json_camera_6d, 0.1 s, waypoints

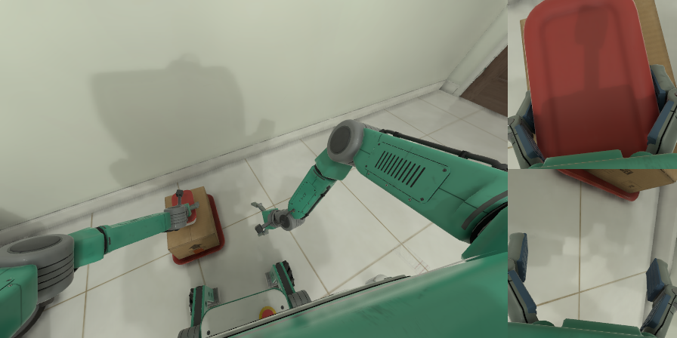R 11 226 816, -57 23 79, -22 -97 13, 116. L -330 187 868, -21 5 98, 94 -27 22, 108. Base. Camera 1007, 0 -63 -78
{"right": {"position": [0.011, 0.226, 0.816], "rotation": [-0.792, 0.103, -0.602, -0.221, -0.967, 0.126], "gripper": 0.116}, "left": {"position": [-0.330, 0.187, 0.868], "rotation": [-0.273, -0.962, -0.007, 0.939, -0.268, 0.217], "gripper": 0.108}, "base": [0.000, 0.000, 0.000]}

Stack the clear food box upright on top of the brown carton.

{"right": {"position": [0.011, 0.226, 0.816], "rotation": [-0.792, 0.108, -0.601, -0.227, -0.966, 0.125], "gripper": 0.116}, "left": {"position": [-0.331, 0.193, 0.873], "rotation": [-0.273, -0.962, -0.007, 0.939, -0.268, 0.217], "gripper": 0.083}, "base": [0.000, 0.000, 0.000]}
